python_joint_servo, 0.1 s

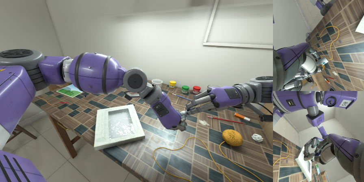R joints 140 17 -126 54 -163 -90 -141, 553 29 913, -8 74 -66, -76 39 52, 9, tips 16 34 124, 24 57 125, 5 58 125, -10 43 56. L joints -37 125 73 118 110 -36 -111, 539 62 872, 76 -39 -51, 62 66 43, 17, tips 15 -30 124, 23 -62 125, 5 -61 125, -10 -43 56. Torso joints 247. Camera 210 46 1153, 75 44 -50, 51 -86 0
right.servo_j([2.448, 0.292, -2.199, 0.941, -2.841, -1.565, -2.453])
right.gripper.move(0.009)
right.move_thumb(0.016, 0.034, 0.124)
right.move_index(0.024, 0.057, 0.125)
right.move_middle(0.005, 0.058, 0.125)
right.move_ring(-0.010, 0.043, 0.056)
left.servo_j([-0.640, 2.175, 1.274, 2.058, 1.928, -0.621, -1.942])
left.gripper.move(0.017)
left.move_thumb(0.015, -0.030, 0.124)
left.move_index(0.023, -0.062, 0.125)
left.move_middle(0.005, -0.061, 0.125)
left.move_ring(-0.010, -0.043, 0.056)
torso.move(0.247)

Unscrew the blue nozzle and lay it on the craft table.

right.servo_j([2.432, 0.216, -2.213, 0.815, -2.860, -1.671, -2.375])
right.gripper.move(0.000)
right.move_thumb(0.016, 0.044, 0.121)
right.move_index(0.023, 0.051, 0.123)
right.move_middle(0.005, 0.053, 0.123)
left.servo_j([-0.693, 2.133, 1.264, 2.107, 1.943, -0.437, -1.804])
left.gripper.move(0.002)
left.move_thumb(0.014, -0.058, 0.114)
left.move_index(0.022, -0.050, 0.121)
left.move_middle(0.006, -0.045, 0.117)
